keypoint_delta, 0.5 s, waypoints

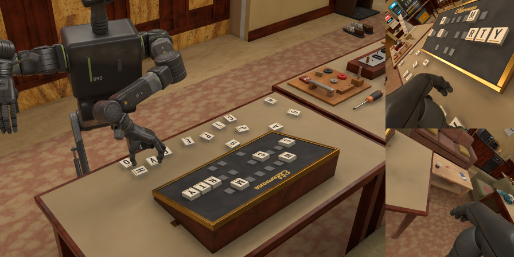R -570 780 1230, 0 100 1, 22 1 -97, 96, tips 15 -12 123, 21 106 124, 4 106 125, -13 107 122, -28 104 102. L -151 914 1189, 2 100 -2, -96 1 -27, 67, tips 15 -6 124, 24 -87 126, 7 -88 125, -10 -40 66, -22 -39 59. Base. Camera 996, 0 55 83, 100 0 0

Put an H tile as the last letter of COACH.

R500500500 L472535527512499485481500529t500500500i500500500m500500500r500500499l500500500 B500500500
